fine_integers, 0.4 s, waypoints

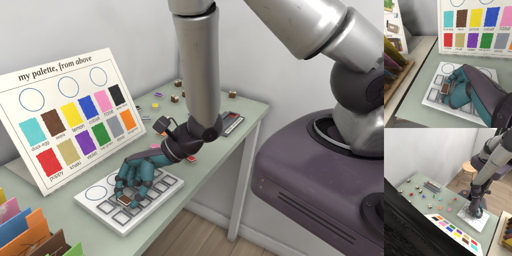R 370 258 31, -21 61 -77, 98 17 -13, 17, tips 15 25 124, 17 68 124, 6 45 63, -10 43 56, -22 42 51. Base. Camera -51 503 496, 60 -62 -50, -69 -72 6
36983,25812,3068,-16524,-18765,-4532,1687,1519,2454,12375,1655,6824,12422,631,4457,6314,-1004,4260,5595,-2190,4183,5067,0,0,0

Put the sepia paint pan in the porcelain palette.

37127,25902,5298,-16553,-18755,-4452,1680,1520,2557,12367,1491,6996,12514,632,4466,6316,-1016,4279,5583,-2151,4186,5054,-17,-23,1
